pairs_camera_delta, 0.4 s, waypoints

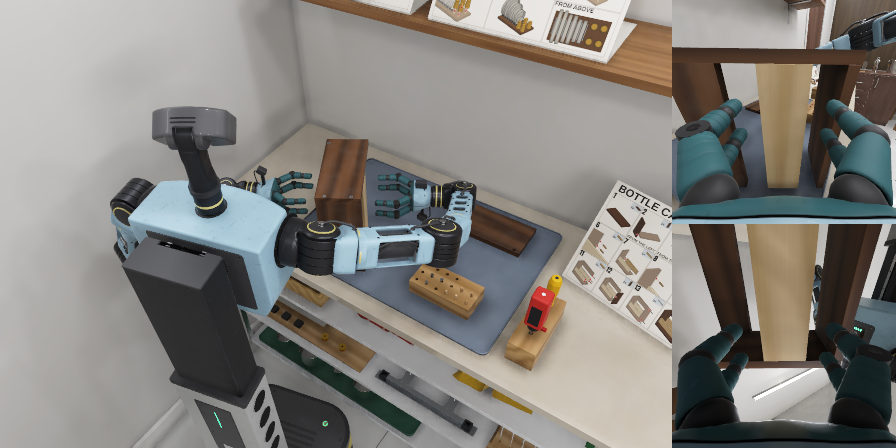R 124 -79 1587, -99 -3 14, -12 71 -70, 86, tips 19 -51 131, 19 51 131, -19 51 131, -19 -51 131. L -86 -85 1616, 99 3 -14, -12 71 -70, 87, tips 19 52 131, 19 -52 131, -19 -51 131, -19 51 131. Base. Camera 1291, -8 -70 -71

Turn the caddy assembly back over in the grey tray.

R: position x=+3 y=+31 z=+31 grip=+1 thumb thumb_x=+0 thumb_y=+0 thumb_z=+0 index index_x=+0 index_y=+0 index_z=+0 middle middle_x=+0 middle_y=+0 middle_z=+0 ring ring_x=+0 ring_y=+0 ring_z=+1 | L: position x=+3 y=+31 z=+31 grip=-1 ring ring_x=+0 ring_y=+0 ring_z=+0 | base forward=+0 left=+0 turn_left=+0.0
